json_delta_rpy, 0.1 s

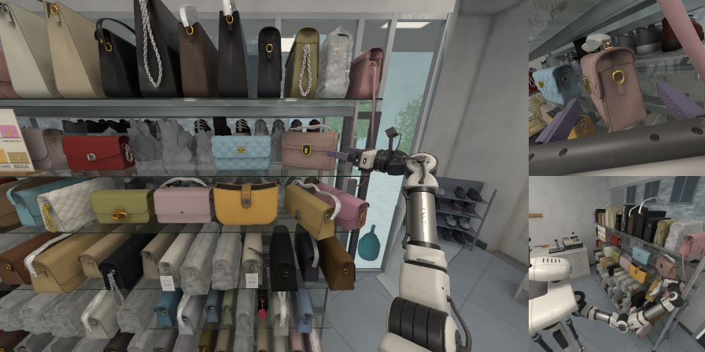R 886 -270 1398, 77 63 7, 63 -78 0, 110. Base. Head 0 17. Camera 263 0 1499, 96 0 -29, 0 -100 0

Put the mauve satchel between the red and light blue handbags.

{}
